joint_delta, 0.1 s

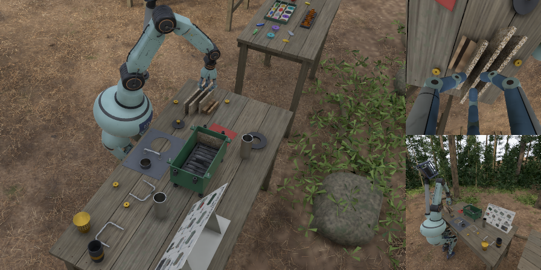R joints -41 13 118 -6 44 -128, 277 270 142, -7 1 -100, -99 11 7, 30, tips 0 -23 147, 20 11 147, -20 11 147. Torso joints 167. Base. Camera 952 -1382 1575, -27 65 -71, 90 42 5

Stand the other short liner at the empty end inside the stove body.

R503510501500488498500i500500500m500500500 B500500500
